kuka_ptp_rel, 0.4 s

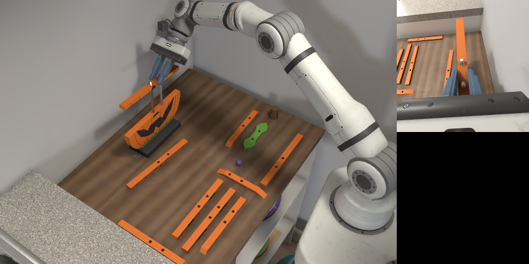R joints 21 56 57 48 86 63, 738 -87 236, 8 76 -64, 99 -11 0, 19. Torso joints 506. Base. Camera 106 820 1168, 32 -60 -73, -88 -48 0

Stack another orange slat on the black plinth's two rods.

PTP_REL {A1 -0.69, A2 0.97, A3 1.42, A4 -2.55, A5 -3.58, A6 -0.99}
GRIP(9.2)
